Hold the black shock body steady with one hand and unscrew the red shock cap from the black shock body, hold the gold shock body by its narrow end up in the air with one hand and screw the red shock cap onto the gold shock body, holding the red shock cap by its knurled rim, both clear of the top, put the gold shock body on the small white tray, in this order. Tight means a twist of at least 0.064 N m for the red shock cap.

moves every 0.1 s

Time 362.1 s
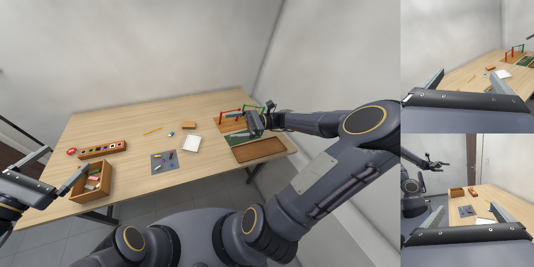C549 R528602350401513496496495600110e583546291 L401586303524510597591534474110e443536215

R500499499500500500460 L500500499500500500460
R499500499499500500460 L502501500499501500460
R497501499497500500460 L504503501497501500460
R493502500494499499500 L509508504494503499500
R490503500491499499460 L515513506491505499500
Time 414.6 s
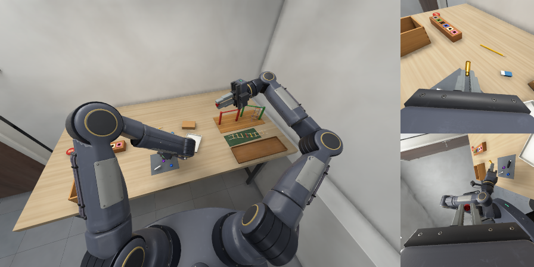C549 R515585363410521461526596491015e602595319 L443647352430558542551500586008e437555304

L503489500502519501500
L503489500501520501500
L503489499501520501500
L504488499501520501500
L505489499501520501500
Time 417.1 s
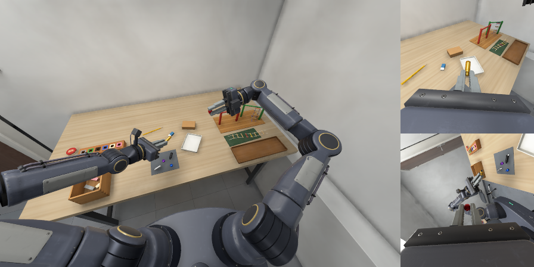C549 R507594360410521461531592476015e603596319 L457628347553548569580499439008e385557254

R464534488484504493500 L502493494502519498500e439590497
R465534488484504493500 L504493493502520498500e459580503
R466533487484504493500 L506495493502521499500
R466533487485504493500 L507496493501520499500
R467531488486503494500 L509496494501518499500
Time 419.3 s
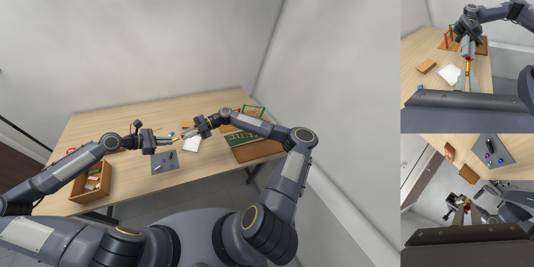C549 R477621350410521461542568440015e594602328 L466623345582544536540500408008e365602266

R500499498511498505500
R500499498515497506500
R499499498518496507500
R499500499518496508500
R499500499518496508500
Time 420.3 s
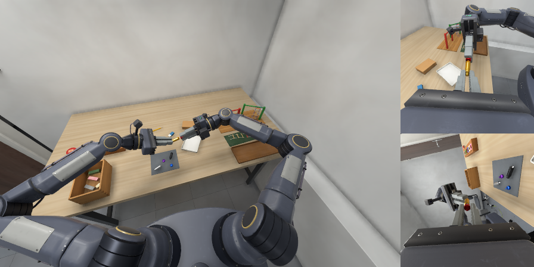C549 R476621349410521462524597495015e594612329 L466623345582544536540500408008e365602266

R498499499515497506500e495528503
R497500498511498505500e495526502
R497501497506499503500e495517502
R497500497e495512502
R497500498e495510502
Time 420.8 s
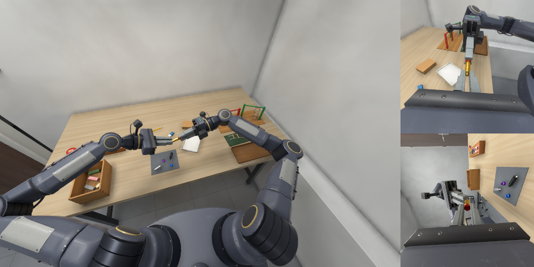C549 R474622349410521463519598509015e593623330 L466623345582544536540500408008e365602266

Re495509502
hold
hold
hold
R500499498480505492500
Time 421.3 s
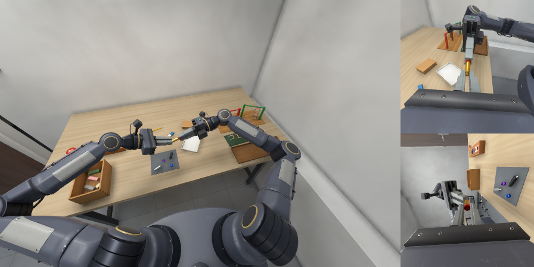C549 R474622349410521463520598507015e592626330 L465623345582544536540500408008e365602265

R500499498459509484500
R499499498450511480500
R499499499448512479500
R500499499449512478500
R500499498448512478500
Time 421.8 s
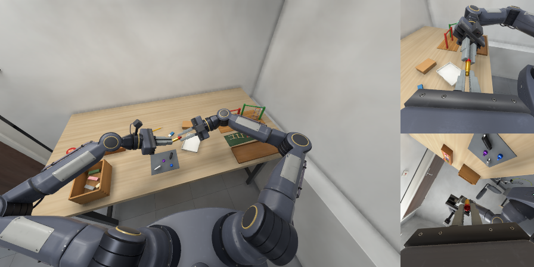C549 R474622348410521463543552426015e594611329 L465623345582544536540500408008e365602266

R500499499449512479500
R499499499449512480500
R500499499449512480500
R500499499449512479500
R500499499449511479500
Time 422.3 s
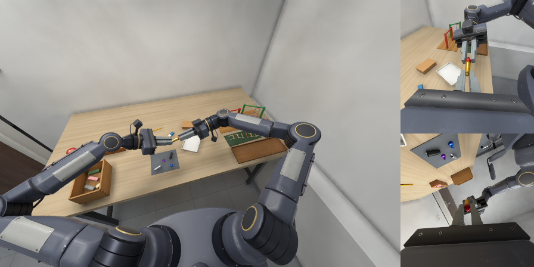C549 R474621348409521463526458413015e592595328 L465623345582544536540500408009e365602266

R499499499448511479500
R499499499448512479500
R500499499449512479500
R500499499448512479500
R500499499448512480500
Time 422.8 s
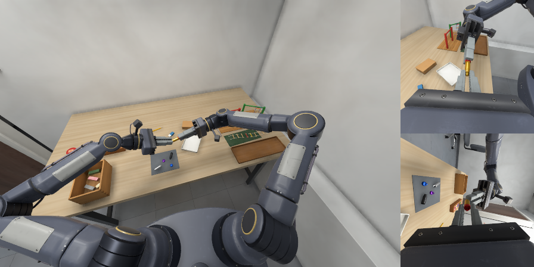C549 R477622348409521464484403482015e588582324 L468624345583544535539500408008e368603266

R500499499449512480500 L501500499
R500499499448512480500
R499499499448512479500
R499499500447512479500
R500499500449512480500
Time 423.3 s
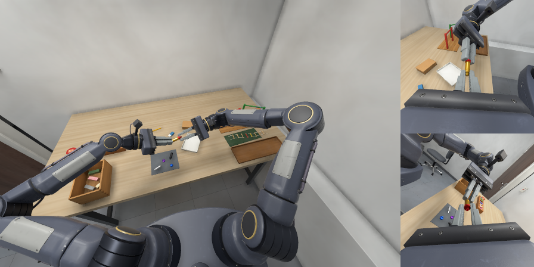C549 R477622348410522463458440568015e580572323 L468624345583544535539500408008e368603266

R500499500449513480500
R500499499449513480500
R500500499449512480500
R500500500449512480500e489494500
R500500500449513480500
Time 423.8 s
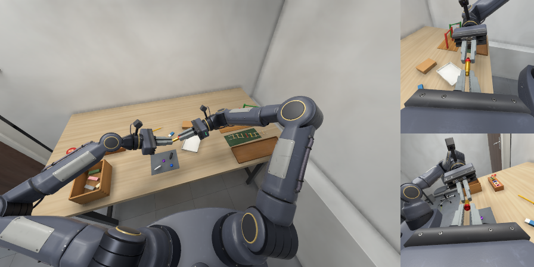C549 R477623348409521463471534590015e573566322 L469624345583544535539500408008e368603266

R500500499449513479500
R500500499449512479500
R500500499448512479500
R501500499448512480500
R501499499448512479500
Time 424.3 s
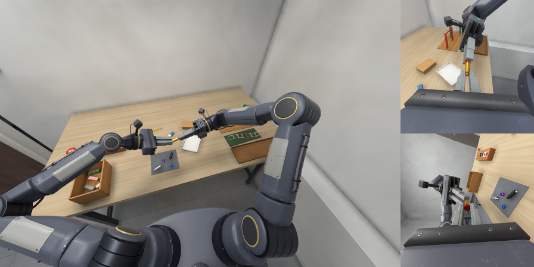C549 R477623348409521463511596526015e567562320 L469624344583544535539500408008e368603266

R500499499452511481500
R500499499468508487500
hold
hold
hold
R500499499500500501511
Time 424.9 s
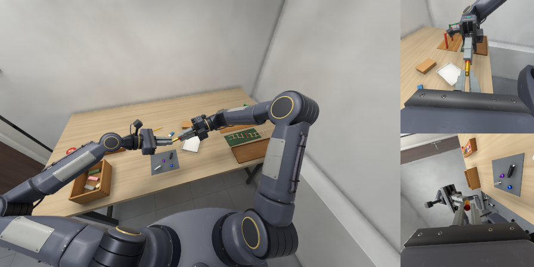C549 R477623348409521464527596489015e564560319 L469624344583544535539500408008e368603266

hold
hold
R500499499500500500500
hold
hold
R501499499511498504500
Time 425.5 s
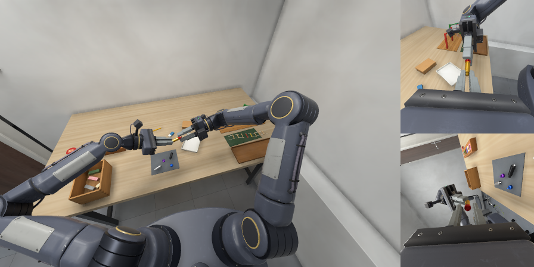C549 R476623348409521464527596488026e564560320 L469624344583544535539500408008e368603266

R501499499529493512500
R501499500544490518500
R501500500548489520500
R501499500550489520500
R501499500550488520500
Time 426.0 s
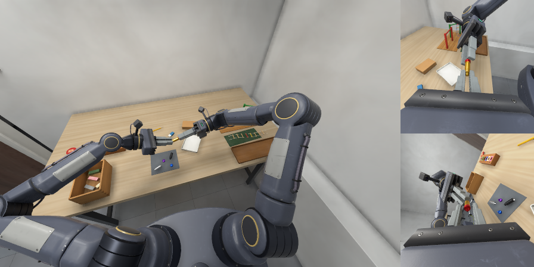C549 R477623348409521464496582557026e569562321 L469624345583544535539500408008e368603266

R501499499549488519500e514510503
R501500499550488520500
R501499499550489520500
R500499499550489520500
R501499499549488520500
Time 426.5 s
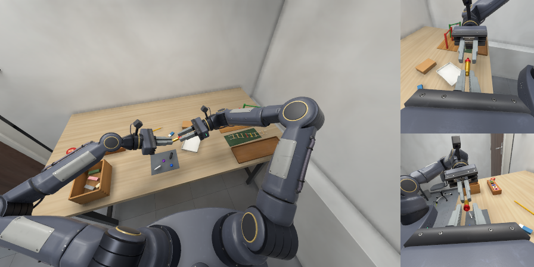C549 R475622349409521464463503593026e574566323 L467623346583544535539500408008e366603267

R501499499549488520500
R501499499550489520500
R500500499550489520500
R500500499549488520500
R501499499550488520500
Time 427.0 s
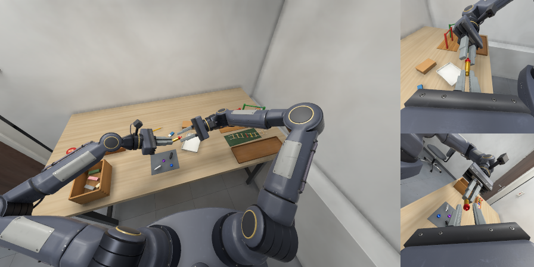C549 R475622349409521463462421548026e580573325 L467623346583544535539500408008e366603267

R501499499549488520500
R501499499549489520500e515521504
R500500499550489520500
R501500499549489520500
R500499499549488519500
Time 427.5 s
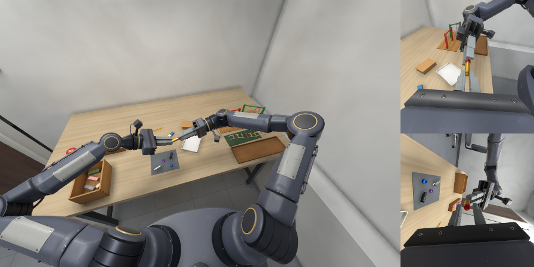C549 R474622349410521463495408461026e586583327 L466623345582544536540500408008e365602266

R500499500549489519500
R500499499549489520500
R501500498549488520500
R501499499549488520500
R500499499550488520500
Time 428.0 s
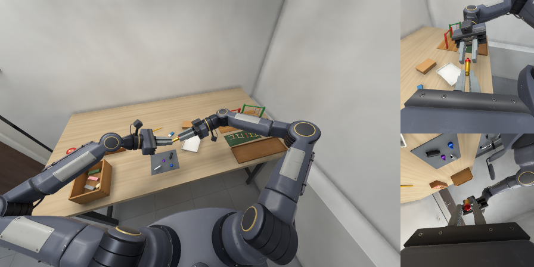C549 R474622349410521462532476409026e591595328 L466623345582544536540500408008e365602266

R500499499549489520500
R500499499549489520500
R501500499549489520500
R500500499550488520500
R500499498550488521500
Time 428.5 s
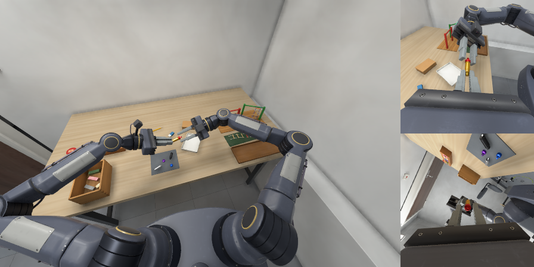C549 R474622349410521462542565436026e593610330 L466623345582544536540500408008e365602266

R500499498548489520500
R501499499539491516500
R501499500520496508500
hold
R500500498
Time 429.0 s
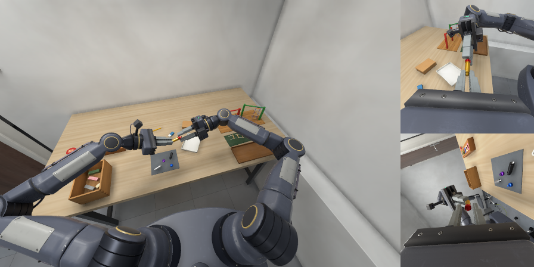C549 R474622349410521463529594484026e593620330 L466623345582544536540500408008e365602266

hold
R500500499500500500474
hold
hold
hold
hold
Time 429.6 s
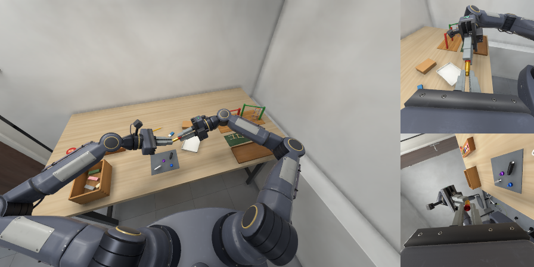C549 R473622349410521463529594483015e593620330 L466623345582544536540500408008e365602266

hold
R501499499489502495500
R501499499469507488500
R500499499455511482500
R500499499449512479500
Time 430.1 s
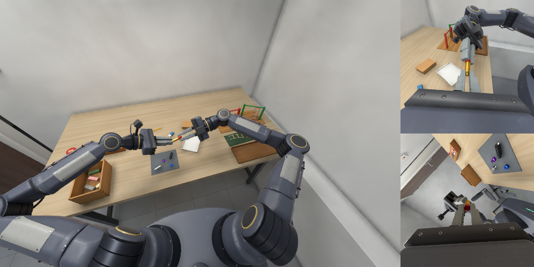C549 R474622349410521463540570441015e593613330 L466623345582544536540500408008e365602266

R500498499448512479500
R500499499448512479500
R501499499449512479500
R501499500448512479500
R501499500448512480500
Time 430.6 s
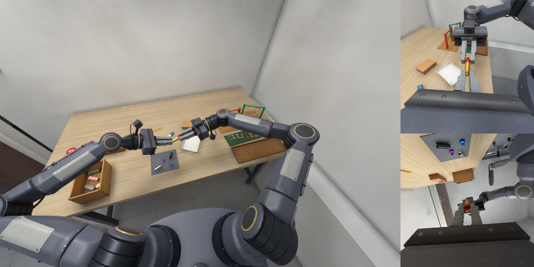C549 R474622349410521463533478408015e592597328 L466623345582544536540500408008e365602266

R500499500449512480500
R500499499449512479500
R500499499449512479500
R501499499448512479500
R501499500448512480500
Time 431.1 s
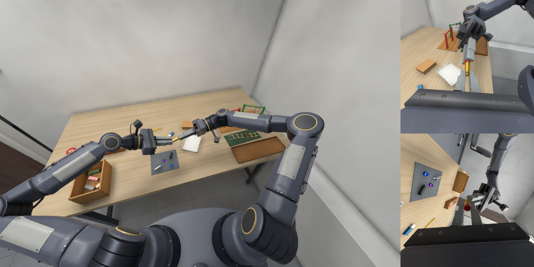C549 R477623348409521464493408462015e589584325 L469624345583544535539500408008e368603266

R501499500449512480500
R500499500448512480500e488484498
R500499499449512480500
R501499499449512480500
R501498499449512480500
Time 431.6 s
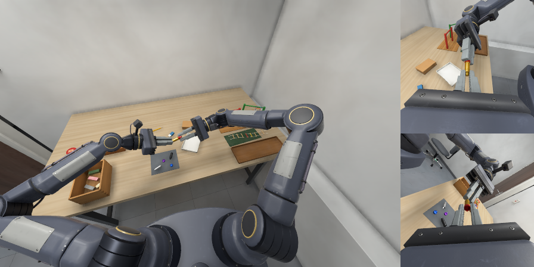C549 R477623348409521464461424552015e582574323 L469624345583544535539500408009e368603266

R501499500447512479500
R500499500449512480500
R500499500449513480500
R501499499448513479500
R501499499448513479500
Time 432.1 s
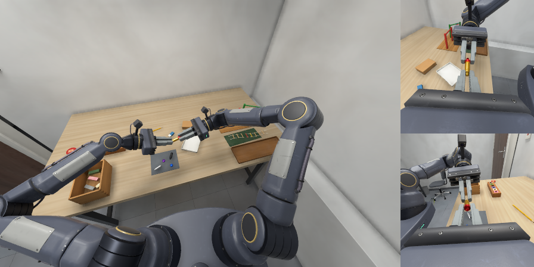C549 R477623348409521463465513593015e574567322 L469624345583544535539500408008e368603266

R501499500449512480500
R501499500449512480500
R501499500448513479500
R501499499449512479500
R501499499449512479500
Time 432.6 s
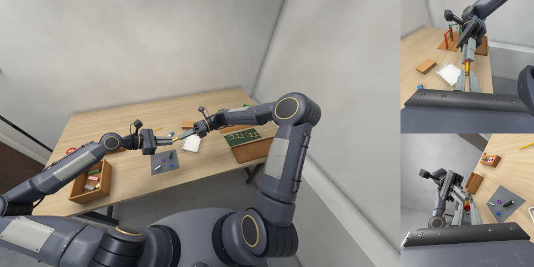C549 R476623348409521463502589546015e568562320 L469624345583544535539500408008e368603266

R501499500448512479500
R501499500448512479500
R501499500448512480500
R501499499459510484500
R501499499478506492500
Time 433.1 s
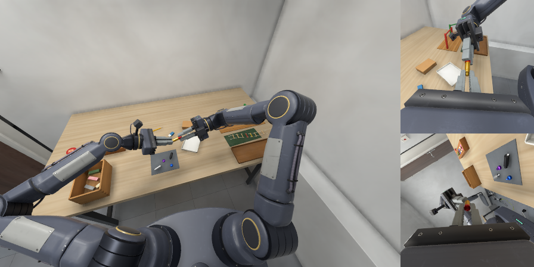C549 R477623348409521463535587465015e562559319 L469624345583544535539500408008e368603266

hold
R501498500499500500500
hold
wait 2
R501499499500500501511
hold
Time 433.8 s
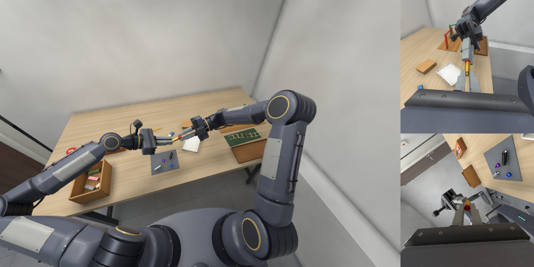C549 R476623348410521463535586463015e562559319 L469624345583544535539500408008e368603266

hold
hold
hold
hold
R500500499511498505500
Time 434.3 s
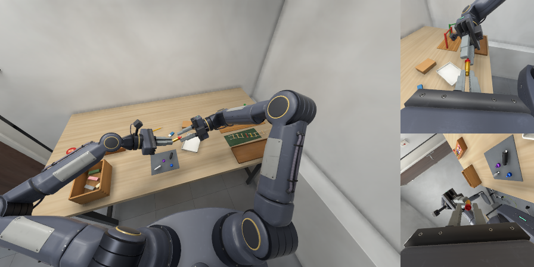C549 R477622348409521463535586463026e562559319 L469624344583544535539500408008e368603266

R500499499531493512500e510505502
R501499499546490518500
R501499500552488521500
R501500499552488521500
R500500500553488521500
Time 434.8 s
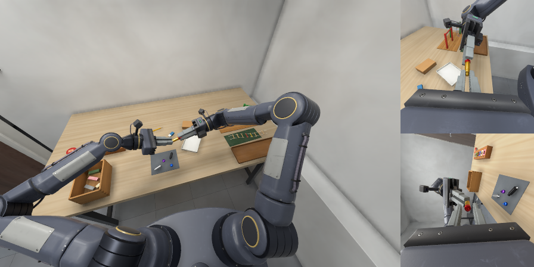C549 R475622349409521463507593536026e566561322 L467623346583544535539500408008e366603267

R501499499552488521500
R500499499552488521500
R501499499551488521500
R501499499552488521500
R501499500553488521500
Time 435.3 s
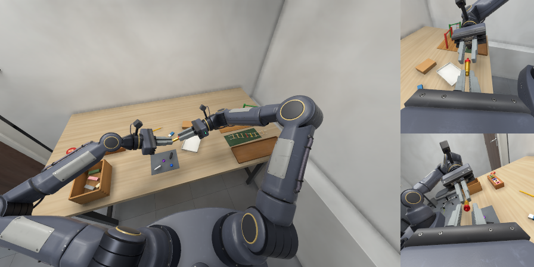C549 R475622349409521463468524592026e572565323 L467623346583544535539500408008e366603267

R500499499553488521500
R500500499552488521500
R501500499552487521500
R501499499552488521500e515517505
R501499499551488521500
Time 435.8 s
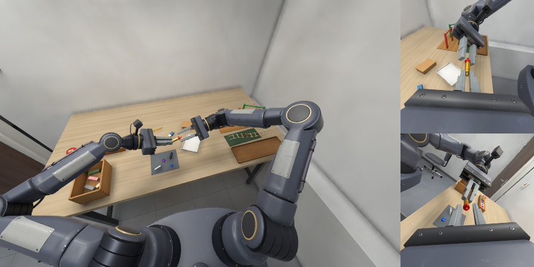C549 R475622349409521463460431560026e579571325 L467623346583544535539500408008e366602267

R501499499552488521500
R500499499552488521500
R500499499553488521500
R500500498552488520500
R501500499551488521500
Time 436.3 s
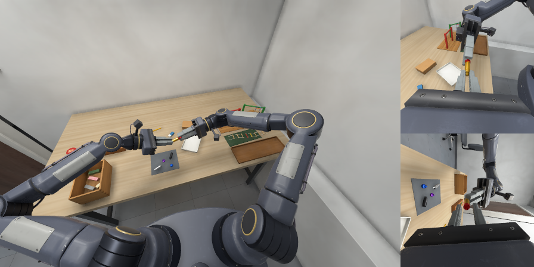C549 R476622348409521464490405471026e587581325 L469624344583544535539500408008e368603266

R501499499551488521500e514527504
R501499500551488521500
R500499499552488521500
R500499499552488521500
R500500498552488521500
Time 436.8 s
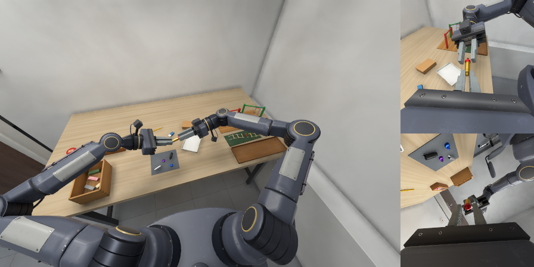C549 R476622348409521463529469410026e593595327 L469624344583544535539500408008e368603266

R500499498552488521500
R500499499551489521500
R501499499551489521500
R501500499551488521500
R501500499551488521500
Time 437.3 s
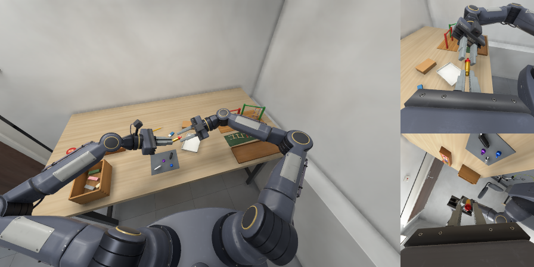C549 R473622349410521462542563434026e593610330 L466623345582544536540500408008e365602266

R500499499551488521500
R500499498540491516500
R500499499521495508500
R500499499506499502500
hold
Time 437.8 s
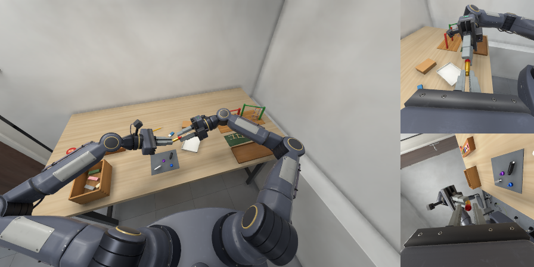C549 R473621349410521463529594484026e592619330 L466623345582544536540500408008e365602266

R501500499
R501500500500500500474
hold
hold
hold
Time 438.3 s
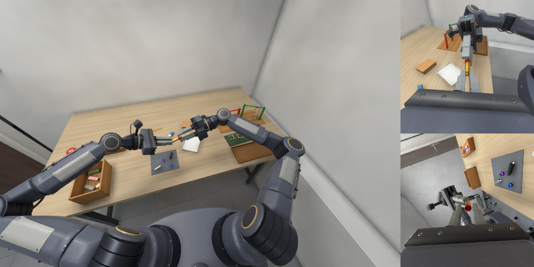C549 R473622349410521463529594484026e592619330 L466623345582544536540500408008e365602266

hold
hold
hold
hold
R500499499489503496500
R500499499469507488500
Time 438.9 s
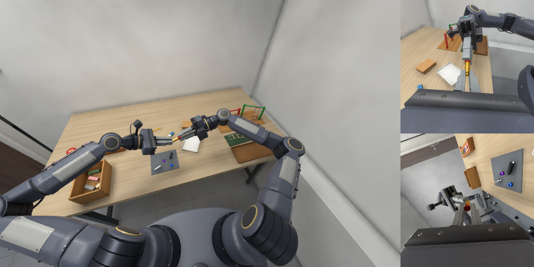C549 R473622349410521463530593479015e593618330 L466623345582544536540500408008e365602266

R500499499454510482500
R500499499448512479500
R500499499448512479500
R500499499448512479500
R500499499449512479500
